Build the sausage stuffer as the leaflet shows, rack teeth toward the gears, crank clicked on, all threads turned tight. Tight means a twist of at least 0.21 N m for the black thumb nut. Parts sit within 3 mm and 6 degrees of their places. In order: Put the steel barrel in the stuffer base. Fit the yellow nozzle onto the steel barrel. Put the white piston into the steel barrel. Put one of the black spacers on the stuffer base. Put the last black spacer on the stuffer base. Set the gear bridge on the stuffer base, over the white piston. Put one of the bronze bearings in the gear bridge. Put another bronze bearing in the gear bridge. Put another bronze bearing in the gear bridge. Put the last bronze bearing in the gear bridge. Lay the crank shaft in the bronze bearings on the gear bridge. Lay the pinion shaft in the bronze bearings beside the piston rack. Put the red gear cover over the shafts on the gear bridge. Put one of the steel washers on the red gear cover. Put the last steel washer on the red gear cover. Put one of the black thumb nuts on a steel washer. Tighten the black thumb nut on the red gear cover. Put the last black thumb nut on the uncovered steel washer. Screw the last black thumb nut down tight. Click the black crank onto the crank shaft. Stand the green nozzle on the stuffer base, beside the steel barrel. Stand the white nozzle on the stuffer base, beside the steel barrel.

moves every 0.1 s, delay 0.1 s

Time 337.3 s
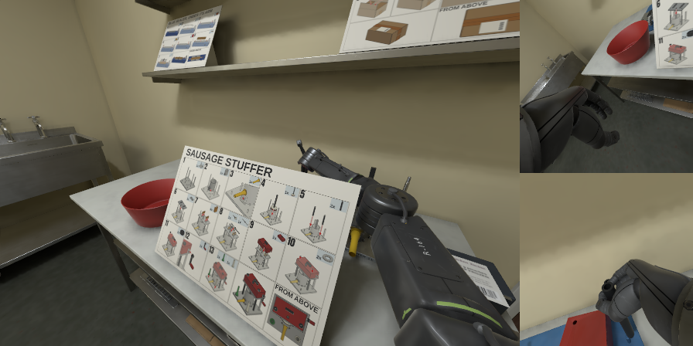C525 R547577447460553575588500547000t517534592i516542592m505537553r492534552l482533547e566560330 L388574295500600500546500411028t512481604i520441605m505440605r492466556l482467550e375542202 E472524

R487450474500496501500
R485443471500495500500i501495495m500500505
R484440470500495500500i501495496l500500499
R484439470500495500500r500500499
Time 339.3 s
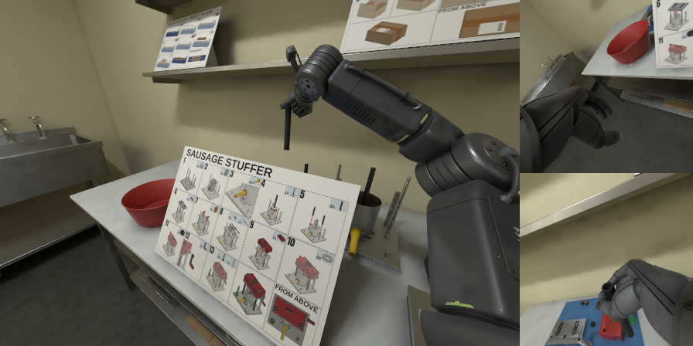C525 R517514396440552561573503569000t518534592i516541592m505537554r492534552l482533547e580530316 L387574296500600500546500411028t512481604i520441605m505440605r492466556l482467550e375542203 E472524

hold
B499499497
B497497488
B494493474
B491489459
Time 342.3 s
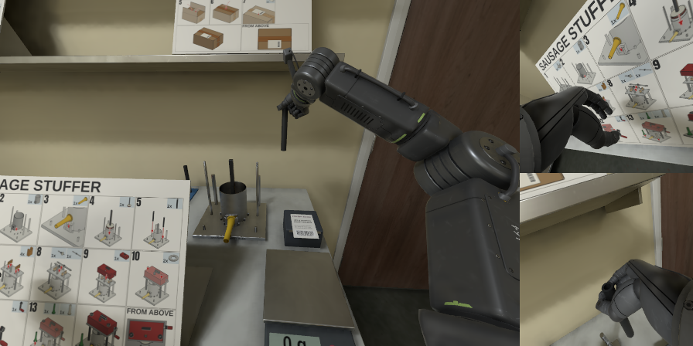C525 R514515397438552559570503571000t518534592i516541592m505537554r492534552l482533547e579529316 L387574296500600501546500411028t512481604i520441605m505440605r492466556l482467550e375542203 E472524

R456519514501487501500
R455519514501486501500
R459517512501487502500
R466514510500489501500
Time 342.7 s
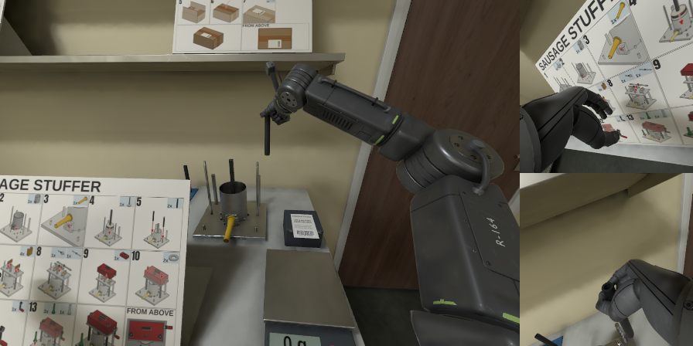C525 R500521402430551549559504581000t518534592i516541592m505537554r492534552l482533547e574529319 L387574295500600500546500411028t512481604i520441605m505440605r492466556l482467550e375542203 E472524

R479509506500493501500
R489504502
hold
hold
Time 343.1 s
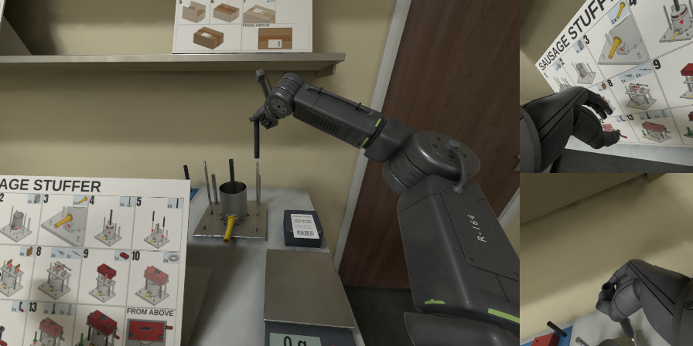C525 R493524404426550544553504585000t518534592i516541592m505537554r492534552l482533547e569531322 L388574295500600500546500411028t512481604i520441605m505440605r492466556l482467550e376542203 E472524

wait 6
R501500499
R502501500500500501500
R502502501499500501500
R503503502498500502500
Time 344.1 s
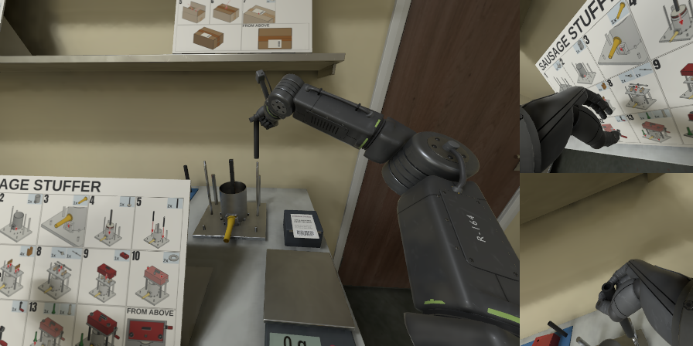C525 R493524404425550544553504585000t518534592i516541592m505537554r492534552l482533547e569531322 L388574295500600500546500411028t512481604i520441605m505440605r492466556l482467550e375542203 E472524

R504503503497500502500
R505504503497500502500
R505504503497500502500
R504504503497500502500
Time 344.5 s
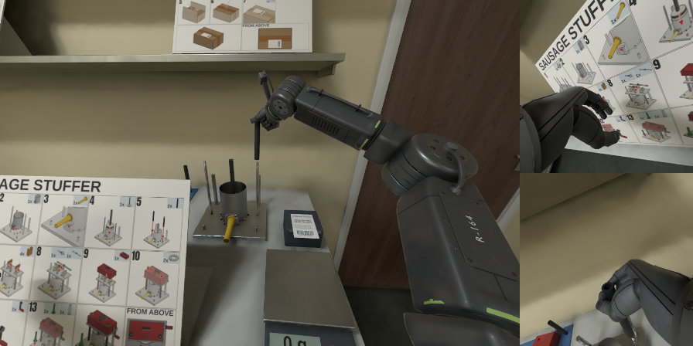C525 R494526405424550542552508585000t518534592i516541592m505537554r492534552l482533547e569532323 L388574295500600500546500411028t512481604i520441605m505440605r492466556l482467550e375542203 E472524

R504504503497500502500
R504504503497500502500
R504504502497500502500
R503505501
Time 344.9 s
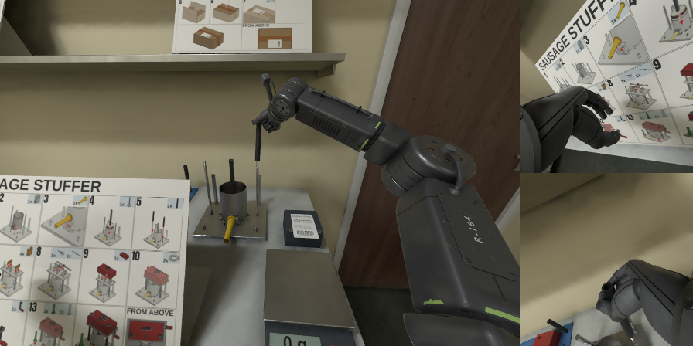C525 R495527406423549540552512584000t518534592i516541592m505537554r492534552l482533547e570532323 L387574295500600500546500411028t512481604i520441605m505440605r492466556l482467550e375542203 E472524

R502506500
R501506500
R500508500
R500499500t498508494i501494495m500500505
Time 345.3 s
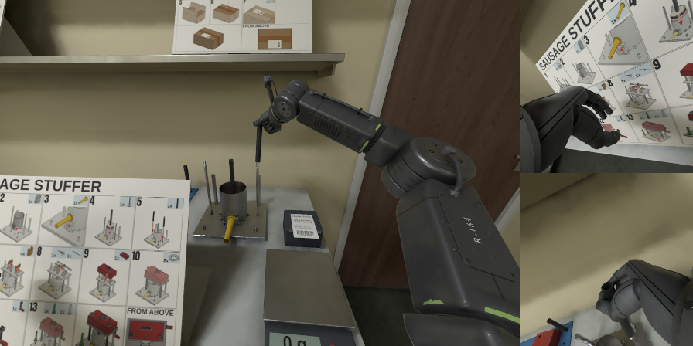C524 R495528407422549540552514584000t518534592i516541592m505537554r492534552l482533547e570533323 L387574296500600501546500411028t512481604i520441605m505440605r492466556l482467550e375542203 E472524

Rt498510493i502492494
Rt498512492i502491493m500500504
Rm500499503r500500499
R501498497t497507495i501495496
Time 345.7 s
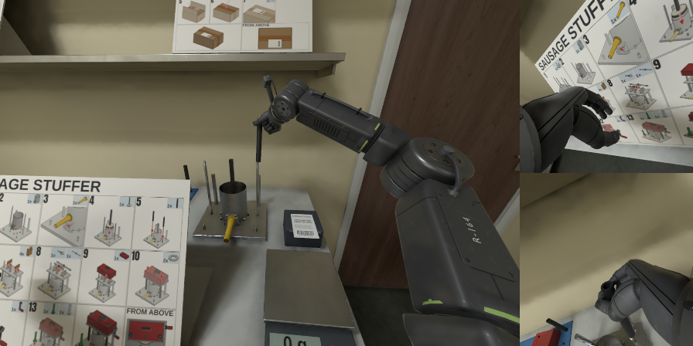C525 R495528407423549540552514584000t519535592i516541592m505538554r492534552l482533547e570533323 L387574295500600500546500411028t512481604i520441605m505440605r492466556l482467550e376542202 E472524

Ri501496496m500499504
R500499498501500500500i501495496
R498496496503500498500t497508494i501494494r500500501
R497493492506500497500t497509494i501493494
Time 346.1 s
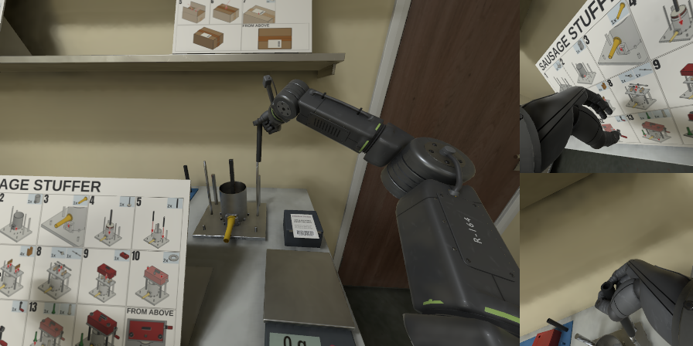C525 R495528407423549540552514584000t519534592i517541592m505538554r492534551l482533547e570533323 L387574295500600501546500411028t512481604i520441605m505440605r492466556l482467550e375542203 E472524

R495491489507500496500
R495491489507500496500t497512492i501491492m500499503r500500499
R496493492505499497500t497510493i501492493
Ri501493494
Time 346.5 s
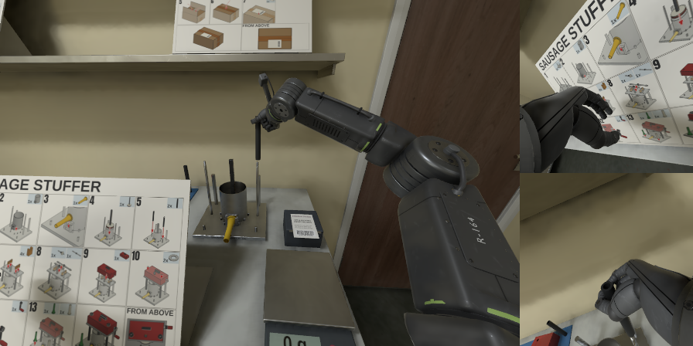C525 R494526404425549544553505585000t519535591i517541592m505537554r492534551l482533547e570533323 L388574295500600500546500411028t512481604i520441605m505440605r492466556l482467550e375542203 E472524

hold
Rt498511493i502491493
hold
Rt497509494i501493494
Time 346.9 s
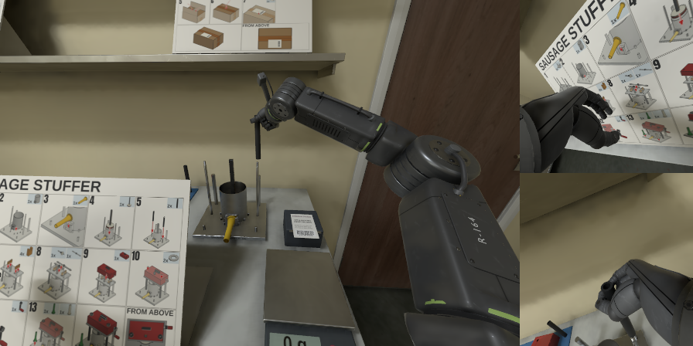C525 R493525403425550544552503585000t519535591i516541592m505537554r492534551l482533547e571532322 L387574295500600500546500411028t512481604i520441605m505440605r492466556l482467550e375542203 E472524

Rt497507495i501495496
Rt497508495i501494495
Rt497510493i501492493
hold
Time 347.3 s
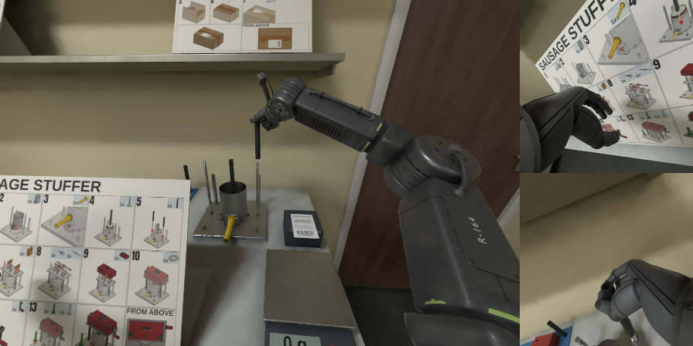C525 R493525403425549544552503585000t519535591i517541592m505537554r492534551l482533547e571532322 L387574295500600500546500411028t512481604i520441605m505440605r492466556l482467550e375542203 E472524

Ri501493494
R501500499t497509494
R502501500499501501500
R503502501497501502500
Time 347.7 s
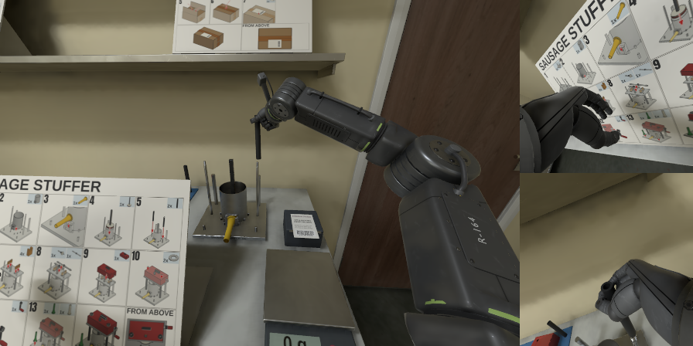C525 R493525403425549544552503585000t519535591i516541592m505537554r492534551l482533547e571532322 L387574295500600500546500411028t512481604i520441605m505440605r492466556l482467550e375542203 E472524

R504503503496501503500
R504504503495500503500
R504504503495500504500
R504504503495500504500
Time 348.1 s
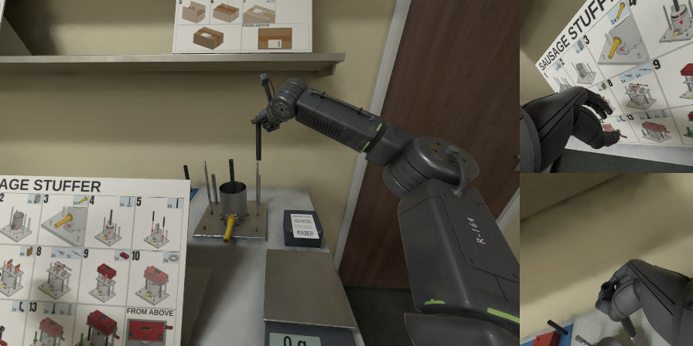C525 R494526405424549542552509585000t519535591i516541592m505537554r492534551l482533547e571533323 L387574295500600500546500411028t512481604i520441605m505440605r492466556l482467550e375542203 E472524

R504505503495501503500
R503506502497501502500
R502506501
R501506500
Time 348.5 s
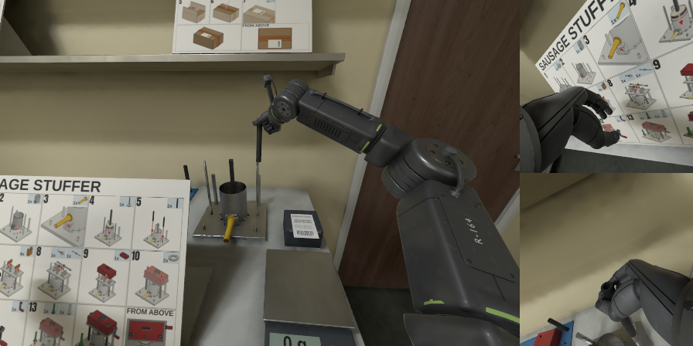C525 R495528406422548540553514584000t519535591i516541592m505537553r492534551l482533547e570534323 L387574295500600500546500411028t512481604i520441605m505440605r492466556l482467550e375542203 E472524

R501507500
R500499499t498510493
Rt498511493i502492493
hold
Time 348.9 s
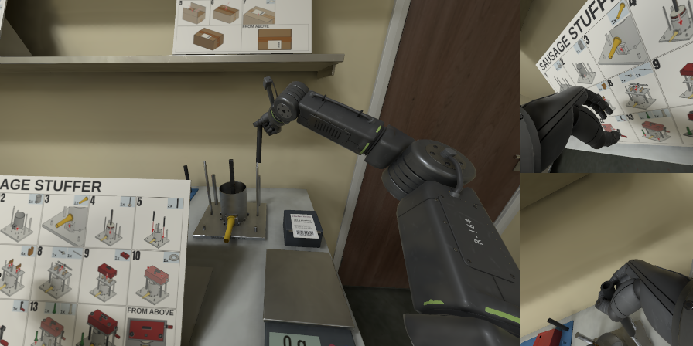C524 R495529406422548540553515584000t519535591i516541592m505537553r492534551l482533547e571534324 L387574296500600501546500411028t512481604i520441605m505440605r492466556l482467550e375542203 E472524

hold
Rl500501499
hold
R500498498501500500500
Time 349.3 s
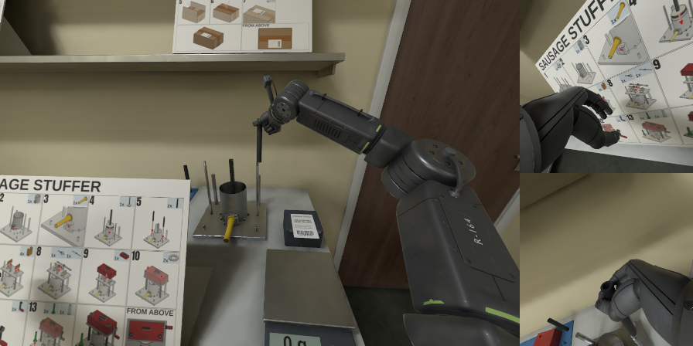C525 R495528406422548540553515584000t519535591i516541592m505537554r492534551l482534546e570534323 L387574295500600500546500411028t512481604i520441605m505440605r492466556l482467550e375542203 E472524

R499495495504500498500
R497492492506499497500
R496490490508499496500
R496491490507499496500
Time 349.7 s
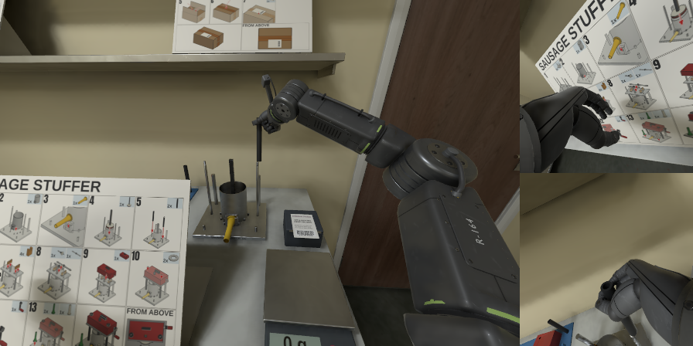C525 R495527404423548542553510584000t519535591i516541592m505537554r492534551l482534546e571534323 L387574295500600500546500411028t512481604i520441605m505440605r492466556l482467550e375542203 E472524

R497494493
hold
R500499498501500500500
hold
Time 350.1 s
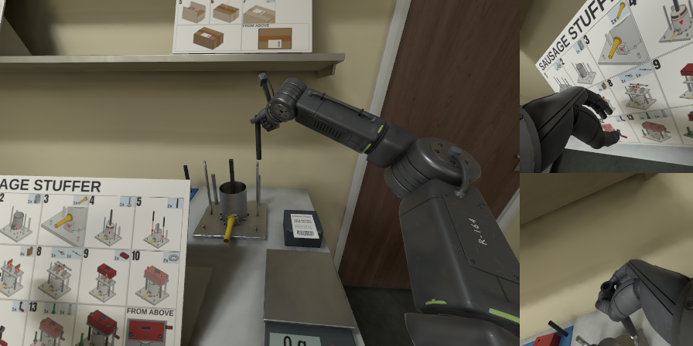C525 R494525403424548544552504585000t519535591i516541592m505537554r492534551l482534546e571533323 L387574295500600500546500411028t512481604i520441605m505440605r492466556l482467550e375542203 E472524

hold
hold
R500499499
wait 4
R501500500
R502501501499500501500
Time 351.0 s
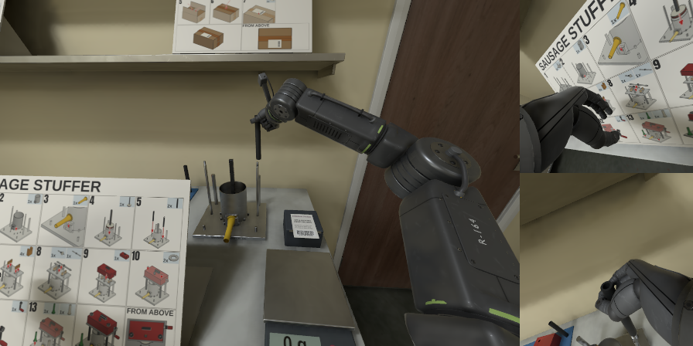C525 R493525403424548544552504585000t519535591i516541592m505537554r492534551l482534546e571533323 L387574295500600500546500411028t512481604i520441605m505440605r492466556l482467550e375542203 E472524

R502502503498500502500
R503502504497500503500
R503502505496500503500
R503502506496500504500
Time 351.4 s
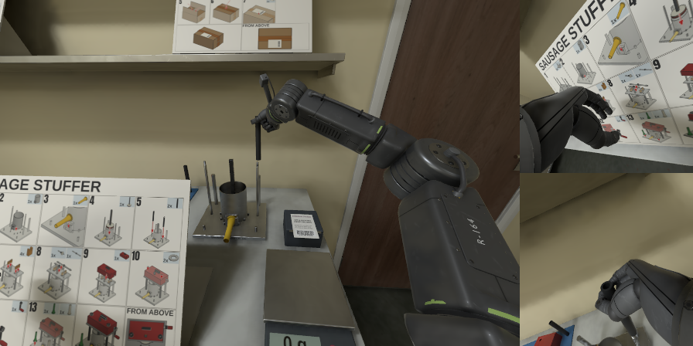C525 R494526404423548543552507585000t519535591i516541592m505537554r492534551l482534546e571534323 L387574295500600500546500411028t512481604i520441605m505440605r492466556l482467550e375542203 E472524

R502502506496500504500
R502503506496500504500
R502503505497500503500
R502504504497500503500
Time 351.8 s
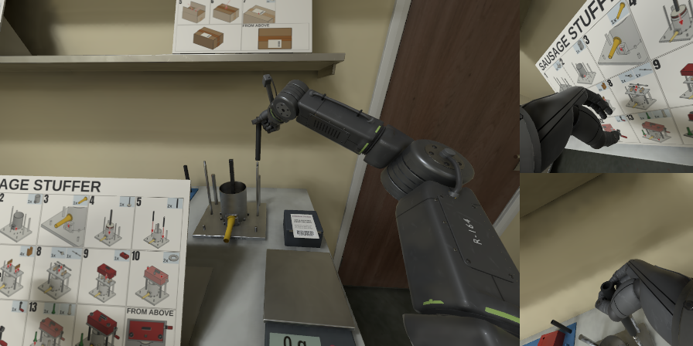C525 R494527406421546541552514584000t519535591i516541592m505537554r492534551l482534546e570534323 L387574295500600500546500411028t512481604i520441605m505440605r492466556l482467550e375542203 E472524

R502505502
R502506500
R502506500
R501507500
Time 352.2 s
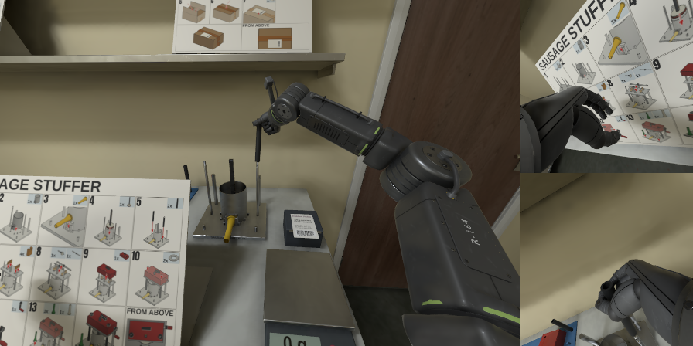C525 R495529407420545540551516584000t519535591i516541592m505537553r492534551l482534546e570535324 L387574295500600501546500411028t512481604i520441605m505440605r492466556l482467550e375542203 E472524

R500499499i502491493
hold
hold
Ri502492493
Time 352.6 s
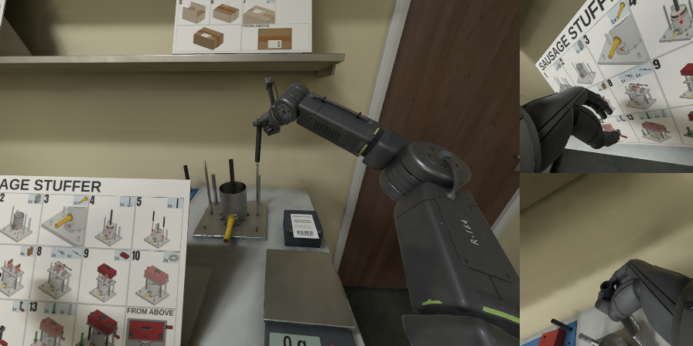C525 R495529407420546540552516584000t519535591i516541592m505537554r492534551l482534546e570535324 L387574296500600500546500411028t512481604i520441605m505440605r492466556l482467550e375542203 E472524

hold
hold
R499496496503500499500
R497493493506500497500
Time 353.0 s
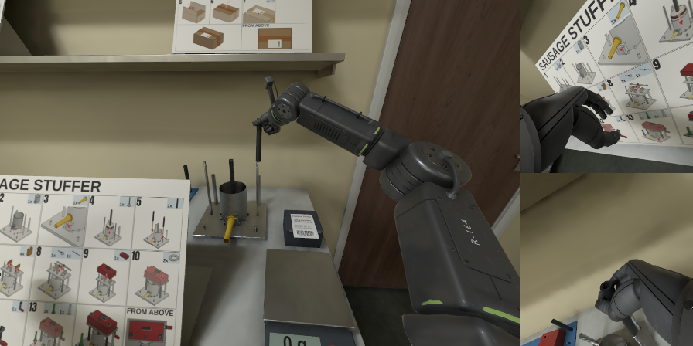C525 R495529407420545540552516584000t519535591i516541592m505537554r492534551l482534546e570535324 L387574295500600501546500411028t512481604i520441605m505440605r492466556l482467550e375542203 E472524

R495490490508500496500i502491493
R495489490508500495500
R497492492506500497500i502492493
hold
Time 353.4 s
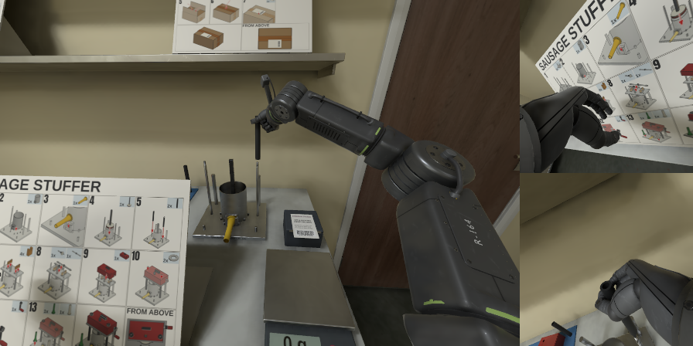C525 R493526405422546544552507585000t519535591i516541592m505537554r492534551l482534546e571535323 L388574295500600500546500411028t512481604i520441605m505440605r492466556l482467550e375542203 E472524

hold
R500499499
Ri502491493
Ri502492493
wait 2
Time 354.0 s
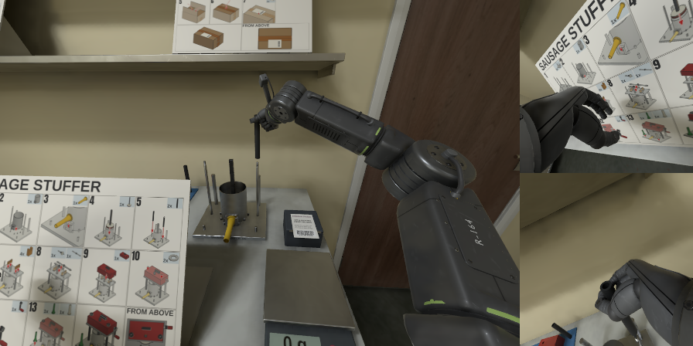C525 R493525404423545544552505585000t519535591i516541592m505537554r492534551l482534546e571534323 L388574295500600500546500411028t512481604i520441605m505440605r492466556l482467550e375542203 E472524

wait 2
Rt497511492i502491493
hold
R502500500499500500500
R503502501497500501500
R504503502496500502500
R505503503495500503500t497511493i502492493
R505503503495500503500
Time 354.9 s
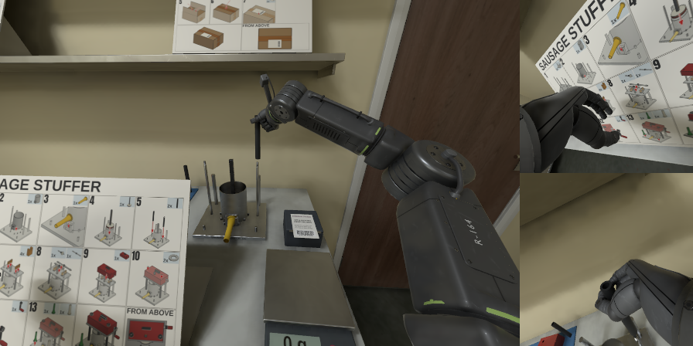C525 R494526405422546543552508585000t519535591i516541592m505537554r492534551l482534546e571535323 L387574295500600500546500411028t512481604i520441605m505440605r492466556l482467550e375542203 E472524

R506503503495500503500
R505503503495500503500
R505504503495500503500
R504505502i502491493
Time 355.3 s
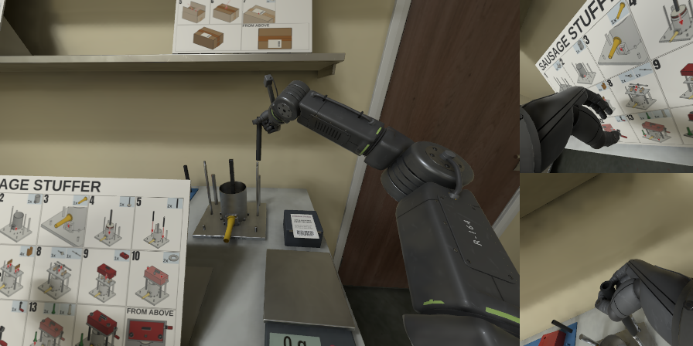C525 R495527406421545541552514584000t519535591i516541592m505537554r492534551l482534546e571535324 L387574295500600500546500411028t512481604i520441605m505440605r492466556l482467550e375542203 E472524

R503506501498500502500t497512492
R502506499499500501500t497511493i502492493
R501506499
R501499499500500500500t497511492
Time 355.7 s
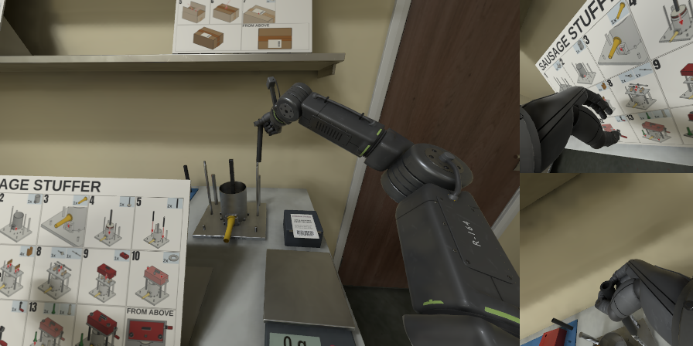C525 R496529407420545539551518584000t519535591i516541592m505537554r492534551l482534546e571536324 L387574295500600500546500411028t512481604i520441605m505440605r492466556l482467550e375542203 E472524

R499499499t498513491i503490491
Ri503489491r499501500
hold
Rm500500503r500501499
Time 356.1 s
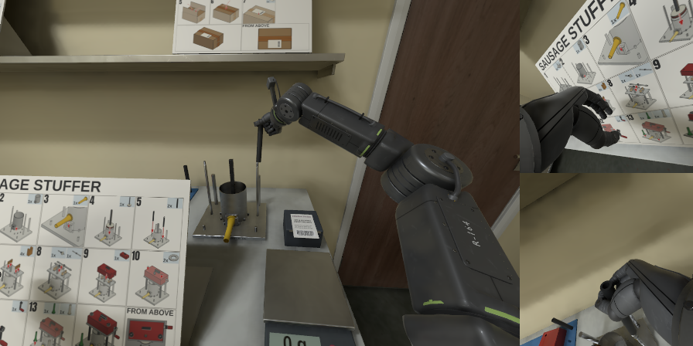C525 R496529407420545539551518584000t519535591i516541592m505537554r492534551l482534546e571536324 L387574296500600500546500411028t512481604i520441605m505440605r492466556l482467550e375542203 E472524

hold
hold
R499498497501500499500t497511492i502491492
R497495494504500498500t497512492
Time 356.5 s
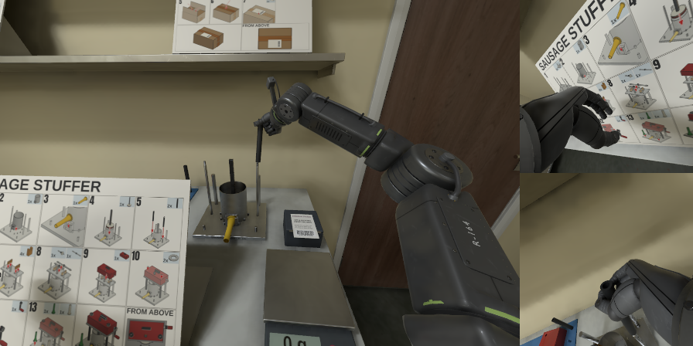C525 R496529406420545539551518584000t519535591i516541591m505538554r492535550l482534546e571536324 L387574295500600500546500411028t512481604i520441605m505440605r492466556l482467550e375542203 E472524

R495492491506500496500i502490492
R494490490508500496500t498514490i503489490
R495491491507500496500t498515490i503488490
Rt497513491i502490491
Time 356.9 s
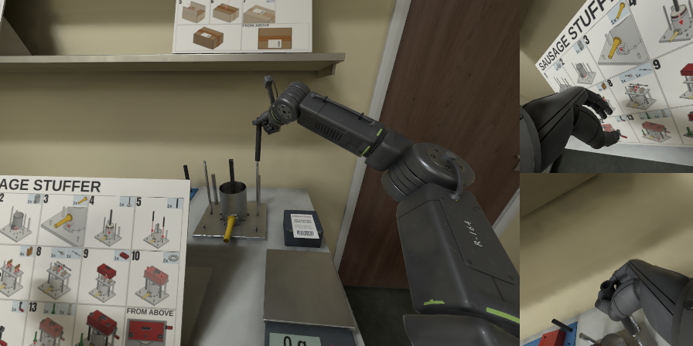C525 R494527405421545542552512585000t519535591i516541591m505538554r492535550l482534546e571536324 L387574295500600500546500411028t512481604i520441605m505440605r492466556l482467550e375542203 E472524

Rt497512492i502490492
hold
Rt497513491i502489491
hold
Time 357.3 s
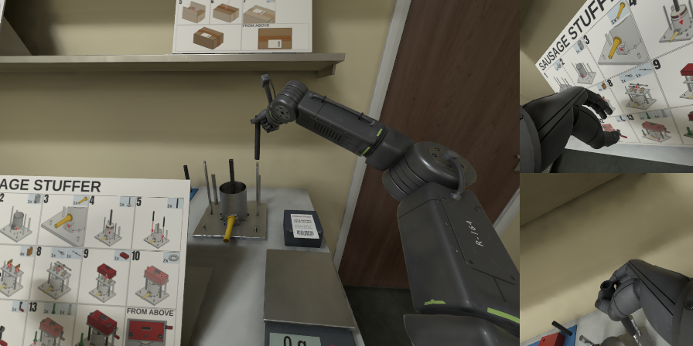C525 R494526404422545543552508585000t520535591i516541592m505538554r492535550l482534546e572535323 L387574295500600500546500411028t512481604i520441605m505440605r492466556l482467550e375542203 E472524

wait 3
Rm501499502
hold
hold
R501500500499500501500
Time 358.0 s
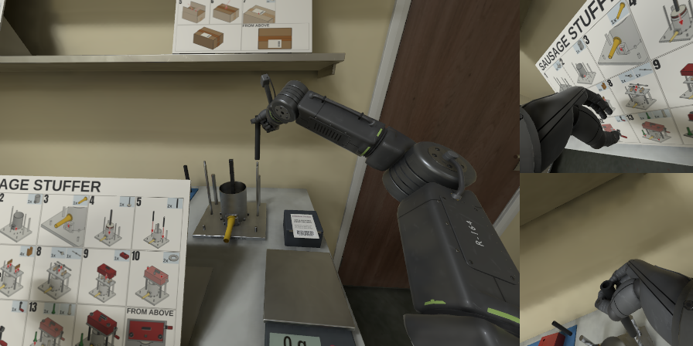C525 R494526404422545543552508585000t520535591i516541592m505538553r492535550l482534546e572535323 L387574295500600500546500411028t512481604i520441605m505440605r492466556l482467550e375542203 E472524

R501501501498500501500
R501503503496501502500
R502504504495501502500
R502504504494501503500
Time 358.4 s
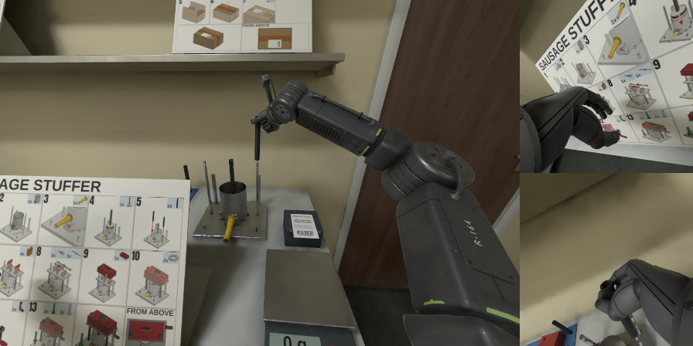C525 R494527404422545542552511585000t520535591i516541592m506538553r492535550l482534546e571535324 L387574295500600500546500411028t512481604i520441605m505440605r492466556l482467550e375542203 E472524

R502504504495500503500
R502505503496500502500
R501506501497500502500
R501506500
